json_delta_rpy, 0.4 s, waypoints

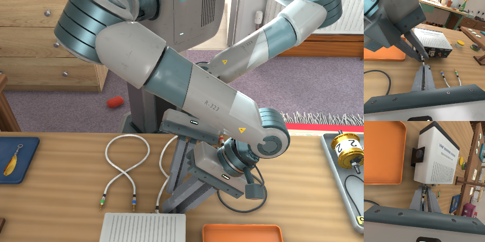R 566 -443 54, -32 -57 -76, -49 -58 64, 17. L 525 -410 50, 43 -70 -57, -65 -68 34, 4. Camera 880 -677 677, -56 46 -69, 63 78 0

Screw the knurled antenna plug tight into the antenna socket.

{"right": {"position": {"x": -1.5, "y": -2.1, "z": 1.4}, "rotation": {"roll": 24.5, "pitch": -18.9, "yaw": -4.0}, "grip": 0.10}, "left": {"position": {"x": -0.1, "y": -0.3, "z": -0.2}, "rotation": {"roll": 0.0, "pitch": -0.1, "yaw": 0.2}, "grip": 0.00}}
